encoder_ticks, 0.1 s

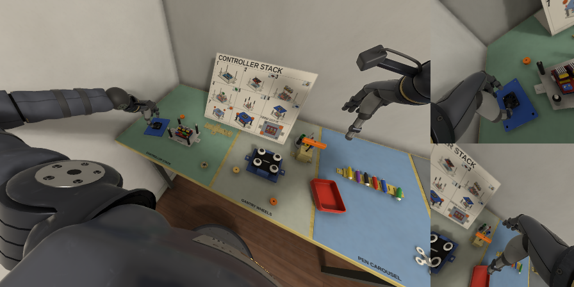R joints 84 42 -58 115 -118 103 -118, 524 -158 1093, 0 0 -100, 100 0 0, 96, tips 15 -12 123, 21 106 124, 4 106 125, -13 107 122, -28 104 102. L joints 47 99 -70 110 59 -37 48, 436 527 869, 0 0 -100, -96 -29 0, 33, tips 15 -14 125, 15 -80 126, 7 -43 74, -10 -40 66, -22 -39 60. Torso joints 659. Head 27 53. Camera 117 34 1361, 53 27 -80, 45 -89 0
3006,2523,1389,3361,707,3219,700,96,15,-12,123,21,106,124,4,106,125,-13,107,122,-28,104,102,2581,3178,1254,3303,2720,1627,2595,33,15,-14,125,15,-80,126,7,-43,74,-10,-40,66,-22,-39,60,659,2355,2655

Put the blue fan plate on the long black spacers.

3006,2523,1389,3361,707,3219,700,96,15,-12,123,21,106,124,4,106,125,-13,107,122,-28,104,102,2578,3173,1249,3300,2708,1632,2604,33,15,-13,124,15,-80,125,7,-43,74,-10,-40,66,-22,-39,60,659,2354,2655
